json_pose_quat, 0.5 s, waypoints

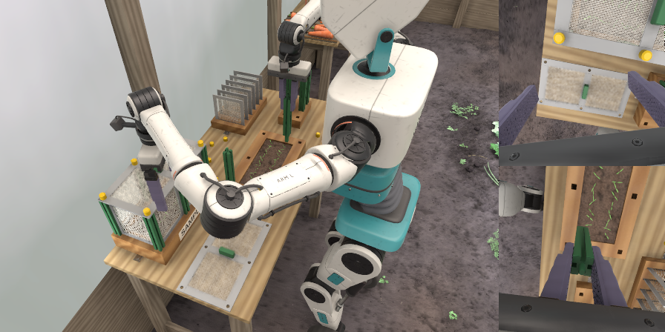R 343 -112 265, 0 -1 -100, 100 9 0, 24. L 450 400 307, 0 0 -100, 42 -91 0, 128. Base. Camera -82 867 1025, 37 -61 -70, -87 -48 -4
{"right": {"position": [0.343, -0.112, 0.265], "rotation": [0.003, 0.674, 0.739, -0.004], "gripper": 0.024}, "left": {"position": [0.450, 0.400, 0.307], "rotation": [0.000, -0.977, -0.215, 0.000], "gripper": 0.128}, "base": [0.000, 0.000, 0.000]}

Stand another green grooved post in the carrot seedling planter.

{"right": {"position": [0.298, 0.084, 0.263], "rotation": [-0.002, 0.673, 0.739, 0.000], "gripper": 0.000}, "left": {"position": [0.450, 0.400, 0.308], "rotation": [-0.001, -0.977, -0.215, 0.000]}}
